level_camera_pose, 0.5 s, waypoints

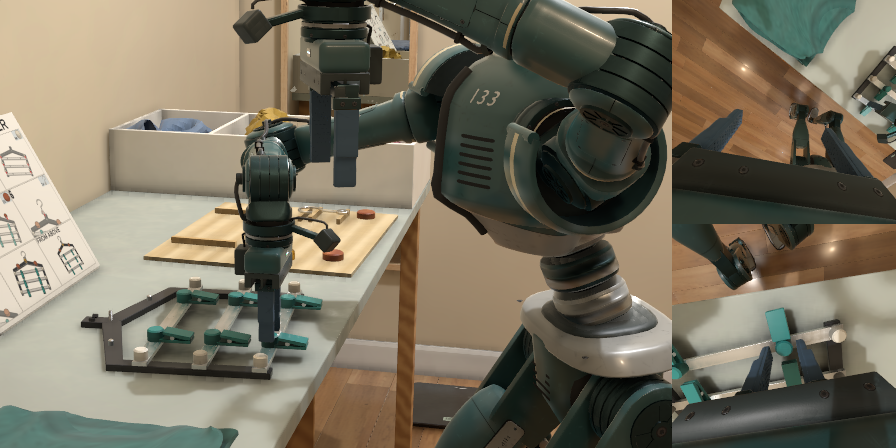R -83 514 1435, 0 100 0, -12 0 -99, 34. L -1 210 1069, 0 100 0, -20 0 98, 110. Base. Camera 556, 0 25 97, 100 -2 0
R479629609500600500488500401034 L500552517500600500480500598110 B500500500

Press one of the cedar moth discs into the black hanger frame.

R482624624500600500467500406053 L500553517
